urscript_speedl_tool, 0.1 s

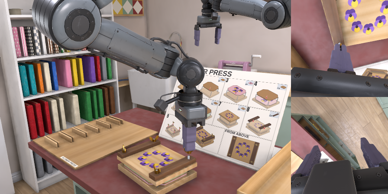R 291 87 1292, -1 99 16, 97 -3 24, 94. L 108 327 680, -1 100 0, -24 0 97, 2. Base. Camera 1286, -1 26 97, 100 4 0

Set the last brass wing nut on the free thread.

speedl(in_tool([0.000, 0.000, 0.000, 0.00, 0.00, 0.00]), a=5) # right
rq_move(0) # right
speedl(in_tool([-0.007, 0.007, 0.020, 0.00, 0.00, 0.00]), a=5) # left
rq_move(254) # left
set_base([0.000, 0.000, 0.00])
